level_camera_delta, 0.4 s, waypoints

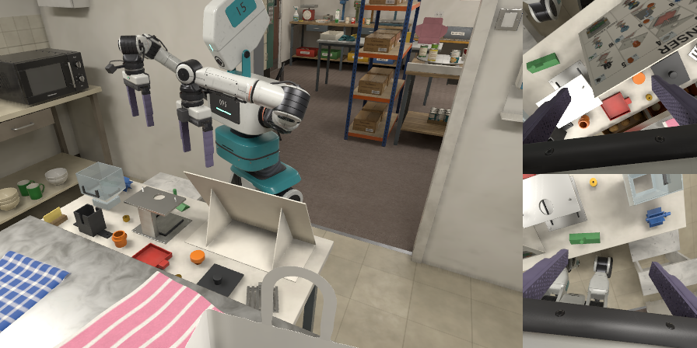R -444 451 1252, 0 100 0, -63 0 77, 128. L -200 483 999, 0 100 0, 63 0 -77, 128. Base. Camera 810, 0 48 88, 100 0 0

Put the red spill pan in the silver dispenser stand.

R500500502500500500500 L500500501500500500500 B510500518
